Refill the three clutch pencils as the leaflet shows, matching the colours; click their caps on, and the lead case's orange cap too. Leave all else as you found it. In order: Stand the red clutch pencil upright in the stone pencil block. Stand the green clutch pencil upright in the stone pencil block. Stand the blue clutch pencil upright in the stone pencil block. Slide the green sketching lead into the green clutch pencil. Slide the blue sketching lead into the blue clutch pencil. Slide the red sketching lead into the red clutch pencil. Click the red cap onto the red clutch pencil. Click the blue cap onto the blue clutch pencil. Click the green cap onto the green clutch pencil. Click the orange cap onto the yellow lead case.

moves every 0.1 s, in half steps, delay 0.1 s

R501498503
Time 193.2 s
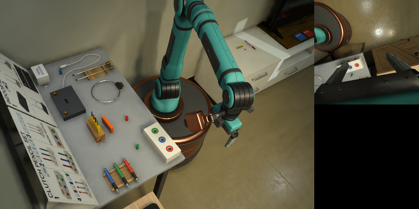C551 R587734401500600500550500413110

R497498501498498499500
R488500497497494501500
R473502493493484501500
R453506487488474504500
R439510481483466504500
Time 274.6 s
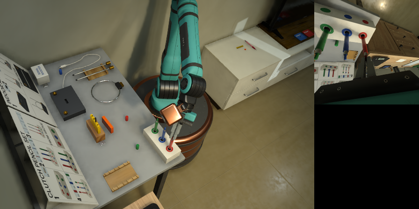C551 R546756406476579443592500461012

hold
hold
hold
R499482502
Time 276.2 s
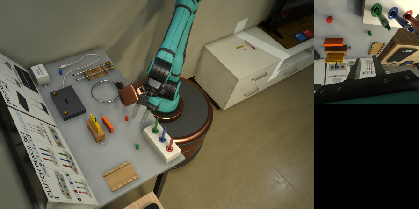C551 R507753424470582452584499446034

R463576610504512500500
R473586601
R483588586502508501500
R491576559
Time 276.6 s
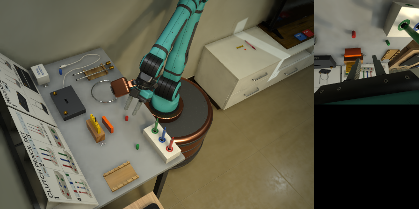C551 R499765443468583455580499440034

R497558533502504501500
R499534513
hold
hold
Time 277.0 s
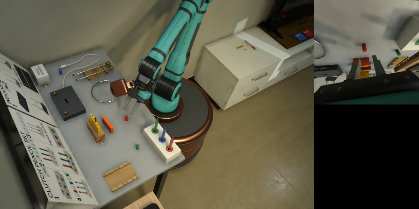C551 R498777450466584457579500439034

hold
hold
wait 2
R495510496
R491524490
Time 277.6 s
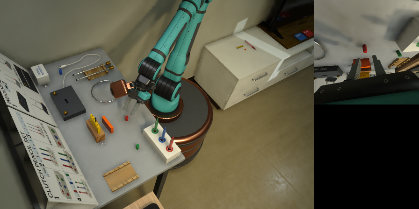C551 R498777450466584457579500438034

R489540489
R491548490
R495548496
R499540497
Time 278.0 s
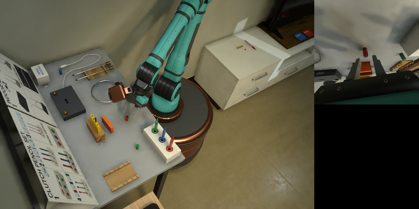C551 R496784449466584457579500438034

R502524501
hold
hold
hold
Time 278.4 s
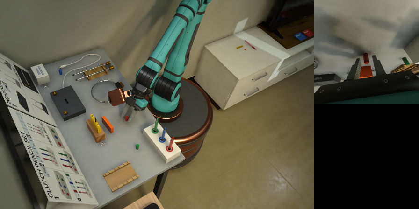C551 R496789449466584457579500438034

R502498501500500500466
hold
hold
hold
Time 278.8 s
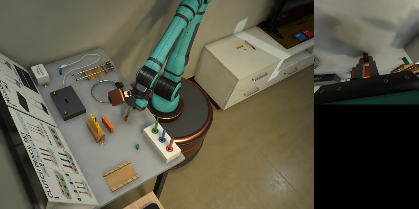C551 R496789449466584457579500438014

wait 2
R500486500
R500468500
R503440497500498500500
R510418491
R526402474500494500500
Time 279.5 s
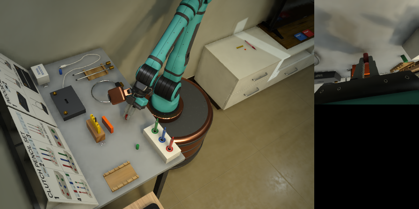C551 R496784448466584457579500439014

R543398455500490500500
R559404438500484500500
R569414429500482500500
R578426422498480499500
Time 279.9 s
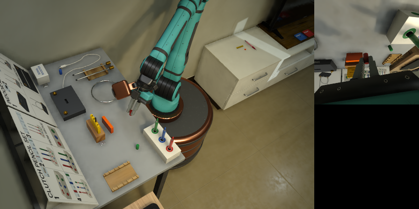C551 R502767442468584456582501443014

R584436418499478497500
R591444417499478497500
R597450419499478497500
R602456421498478499500
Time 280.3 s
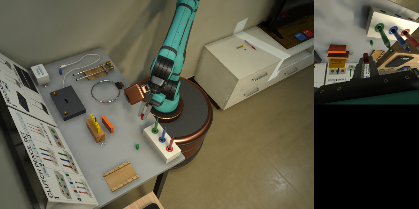C551 R515756428474584452588501453014

R605460425498476499500
R607466426499478497500
R605470431499478497500
R593484444499482497500
